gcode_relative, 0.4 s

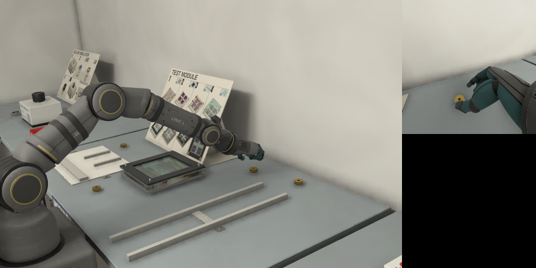R 737 61 56, 47 51 -72, 72 -69 -2, 26, tips 13 13 105, 12 65 105, 5 37 62. Base. Camera -78 -994 565, 50 81 -30, 84 -54 -8

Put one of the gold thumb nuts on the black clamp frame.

G91 G1 X0.4 Y-0.2 Z-2.2 A0.1 B-0.2 C0.1 S25.6
